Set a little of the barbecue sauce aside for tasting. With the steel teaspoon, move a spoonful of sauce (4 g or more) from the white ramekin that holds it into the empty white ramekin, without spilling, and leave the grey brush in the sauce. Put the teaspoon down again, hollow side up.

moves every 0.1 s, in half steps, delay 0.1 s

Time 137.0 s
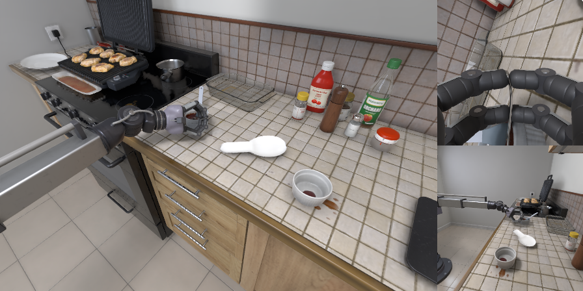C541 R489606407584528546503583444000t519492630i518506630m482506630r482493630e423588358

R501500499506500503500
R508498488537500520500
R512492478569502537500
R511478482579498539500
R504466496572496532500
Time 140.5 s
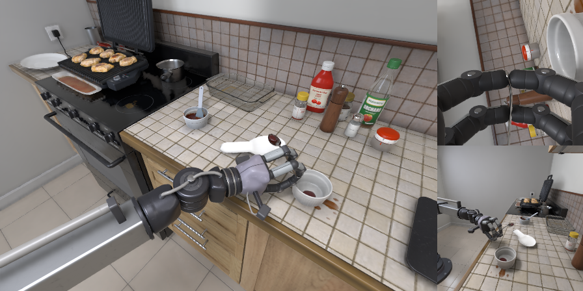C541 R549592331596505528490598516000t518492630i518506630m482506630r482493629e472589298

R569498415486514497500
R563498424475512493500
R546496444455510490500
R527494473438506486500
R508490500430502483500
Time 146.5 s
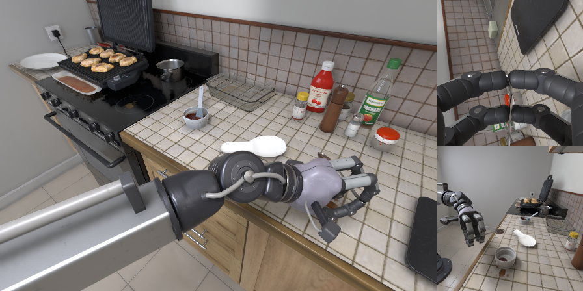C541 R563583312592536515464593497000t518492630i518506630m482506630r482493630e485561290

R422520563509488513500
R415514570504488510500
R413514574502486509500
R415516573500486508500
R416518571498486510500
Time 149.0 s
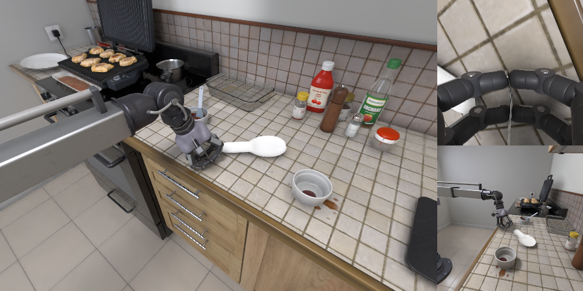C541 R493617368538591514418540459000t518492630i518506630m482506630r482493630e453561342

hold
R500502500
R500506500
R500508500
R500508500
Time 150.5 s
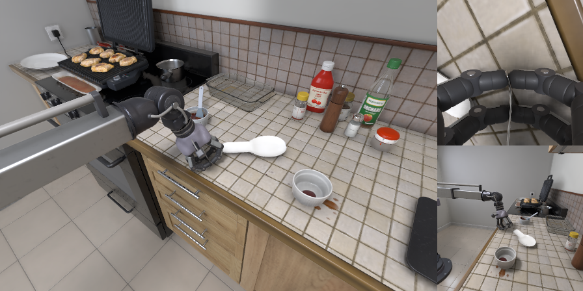C541 R493619368538591514418540459000t519492629i518506629m482505630r482492630e453563342

Rt500501500i500499500m500499500r500501500
Rt500499500i500501500m500501500r500499500
Rt500498500i500501500m500502500
Rt500498499i500502499m500503499r500499499
Rt500497499i500503499m500504499r500498499
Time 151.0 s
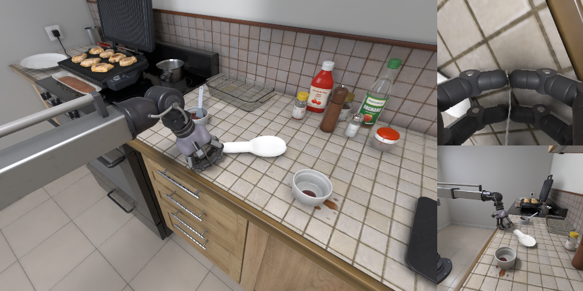C541 R494619368538591514418540459001t519490630i518508630m482506630r482490631e453563342

Rt500494500i500507500m500509500r500495499
Rt500495501i500506501m500511501r500495500
Rt500498501m500511502
Ri500503501m500511503
Rm500510504
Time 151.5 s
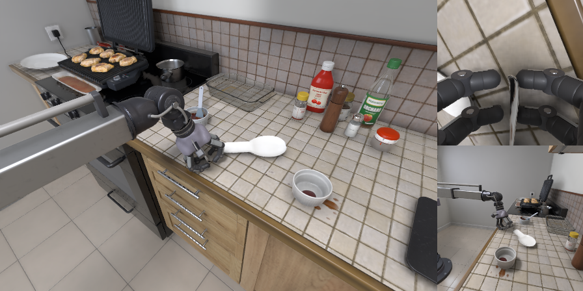C541 R493619368538591514418540459012t519485630i518513630m482512628r482485630e453563342

Ri500503501
Ri500503502m500510505
hold
Ri500503502m500510506
R500498500m500511505
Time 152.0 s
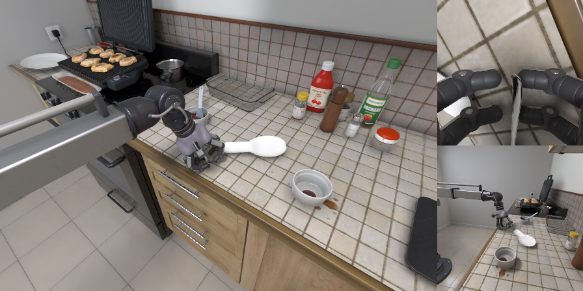C541 R494619368538592514418540459012t519486630i518514630m482513629r482485630e454563342

R500488500i500504502m500511506e496488498
R500480500i500503501e493480498
R497480500i500500499e493482498
Ri500498499m500495498
R500498500m500492496
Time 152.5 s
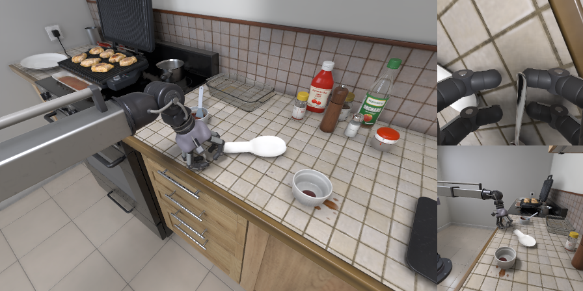C541 R493616368538591514418540459015t519486630i518517632m482523635r482485630e453560342

hold
hold
hold
hold
R501508499506500516500
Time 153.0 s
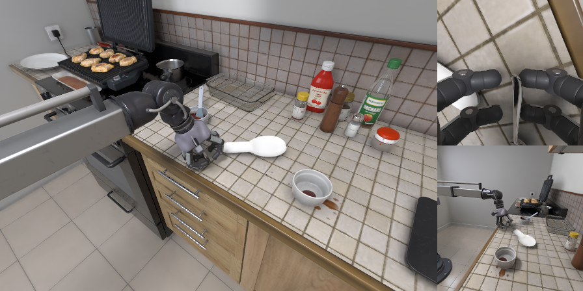C541 R493616368538591514418541459013t519486630i518515631m482516631r482485630e453560342

R503516497511500530500
R504516499512498537500
R503510500510496537500
R501506499507496537500
R501504499504494537500
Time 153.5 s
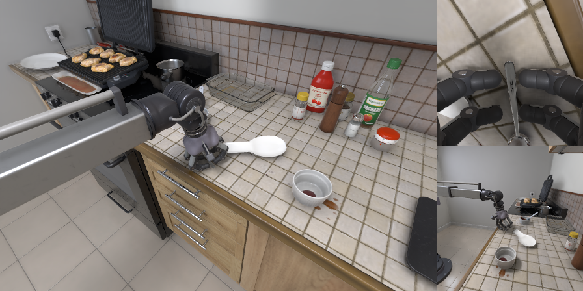C541 R493619368515597522411522460013t519486630i518515631m482516631r482485630e466560338

R501502499497492535500
R500500500490490534500
R500496500486490529500
R499496499486492523500
R499496499491496514500
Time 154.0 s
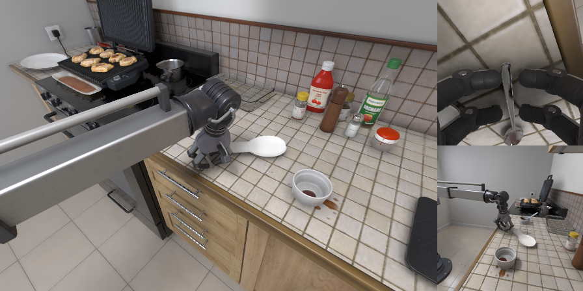C541 R493619368482597517412492454013t519486630i518515631m482516631r482485630e485560341

hold
hold
hold
hold
R501490501e501490501
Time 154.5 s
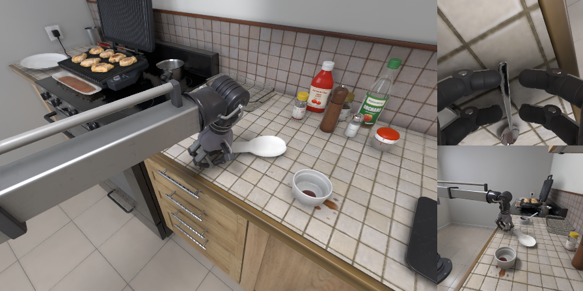C541 R492619368476596513413485453013t519486630i518515631m482516631r482485630e488560343

R500474500e501474501
R500458500e501462501
R500448500e506456500
R500444500e507456499
R500444500e506456500
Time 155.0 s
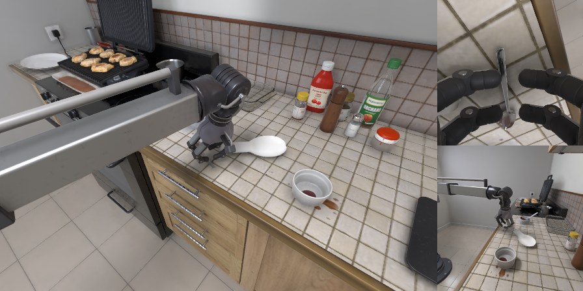C541 R492611368476596513413485453013t519486630i518515631m482516631r482485630e488552343

R500450500e501456501
R500464500e496462504
R500482500
hold
hold
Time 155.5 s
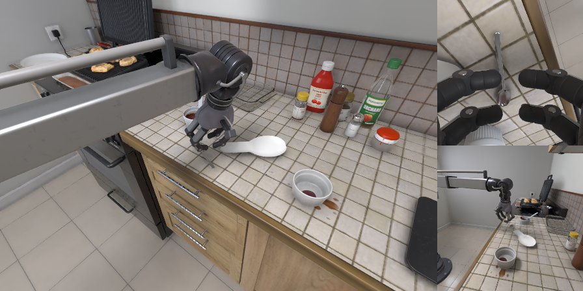C541 R492601368476596513413485453013t519486630i518515631m482516631r482485630e488542343

hold
hold
R491500490504500496500t500495501i500505500m500504500r500496501
R478500479510500491500t500489501i500510500m500510500r500490501
R465498464516500482500t500485501i500515500m500515500r500485501
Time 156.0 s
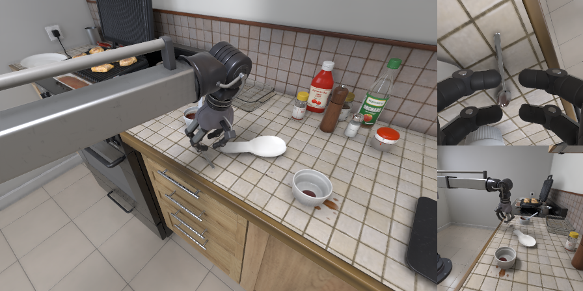C541 R491602366478596515413488453018t519483631i518517631m482517631r482483631e484542339

R457496456522500477500m500512500r500488500
R453494451525500474500
R453488454524500476500
R454486455524500476500t500499499
R455484457522502477500
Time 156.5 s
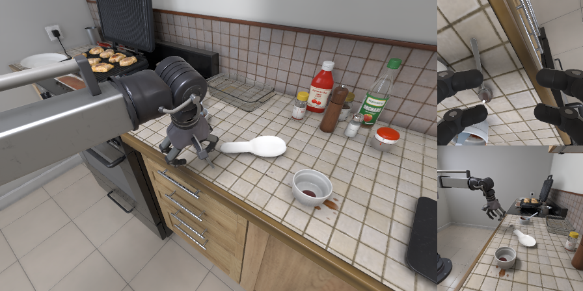C541 R481600356497594533413514453044t519470631i518530631m482530631r482470631e464542320

R460484466518504481500
R480490484
R496498498503502497500
hold
R500500500
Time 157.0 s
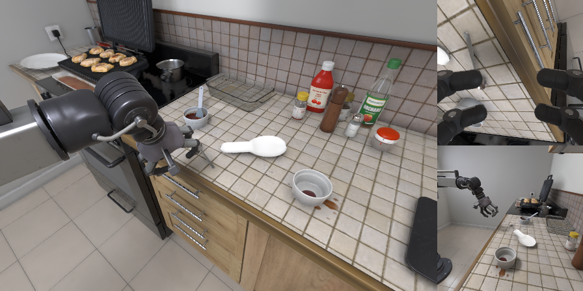C541 R474597350510589544415531457045t519470630i518531631m482531631r482470631e448542306

hold
hold
hold
hold
hold
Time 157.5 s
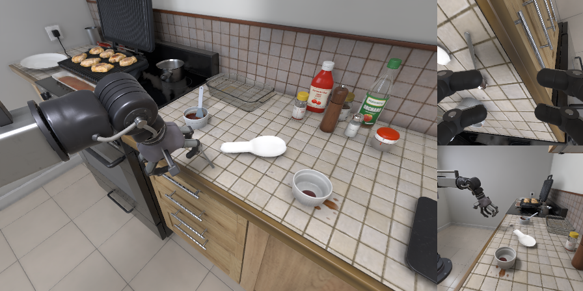C541 R474597350510589545415531458045t519470630i518531631m482531631r482470631e448542306

hold
hold
hold
hold
hold
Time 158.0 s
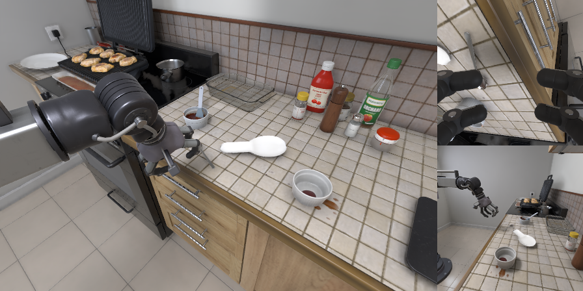C541 R474597350510589545415531458045t519470630i518531631m482531631r482470631e448542306

hold
hold
hold
hold
hold
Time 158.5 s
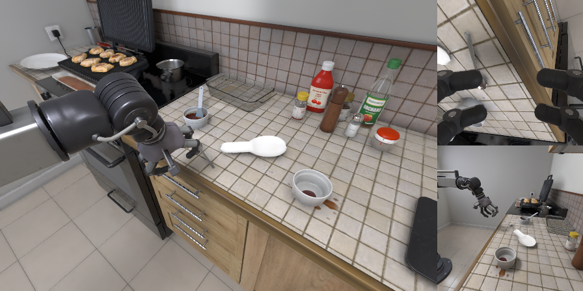C541 R474597350510589545415531458045t519470630i518531631m482531631r482470631e448542306

done
